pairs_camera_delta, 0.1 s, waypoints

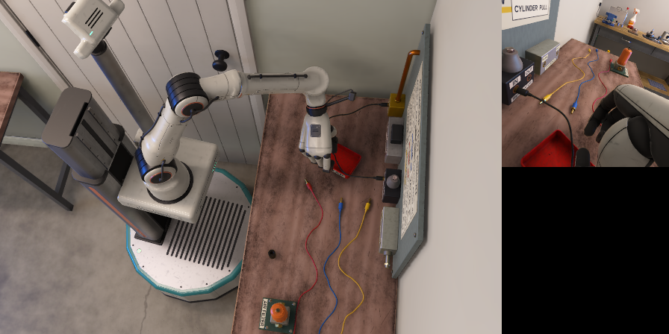R 276 -30 1790, 37 42 83, -23 90 -36, 11, tips 24 43 154, 25 90 157, 9 62 105, -14 57 94, -30 55 84. Base. Camera 1739, -11 -39 -92

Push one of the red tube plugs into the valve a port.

position x=-12 y=+2 z=+5 rotation rx=-1.4 ry=-4.2 rz=-11.9 grip=-1 thumb thumb_x=+0 thumb_y=+0 thumb_z=+0 index index_x=+0 index_y=+0 index_z=+0 middle middle_x=+0 middle_y=-1 middle_z=-1 ring ring_x=+0 ring_y=+1 ring_z=+0 little little_x=+0 little_y=+0 little_z=+0 | base forward=+0 left=+1 turn_left=+0.0
